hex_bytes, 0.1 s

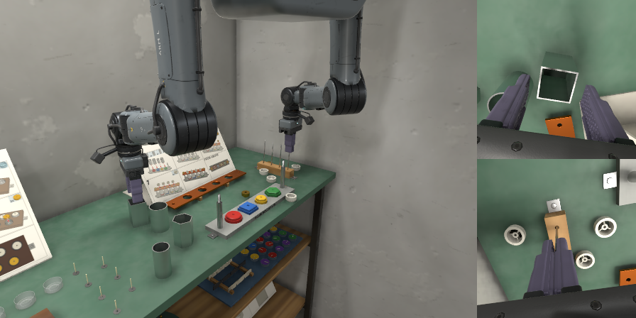R 202 401 1179, 0 100 0, -63 0 -77, 2. L -307 419 829, 0 100 0, -48 0 87, 62. Base. Camera 521, 0 35 94, 100 0 0

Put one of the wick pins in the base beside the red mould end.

8008007B3800800800FF6800800800800800800572800800800
